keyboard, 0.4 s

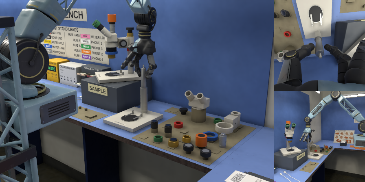R 27 377 1552, -4 100 4, -66 -6 75, 32, tips 0 -28 176, 30 125 157, 0 27 178, -30 125 157. Base. Camera 599, 0 29 96, 100 2 0

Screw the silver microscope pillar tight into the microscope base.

> a2 w1 q43 x10 thumb 0 6 0 middle 0 -6 0
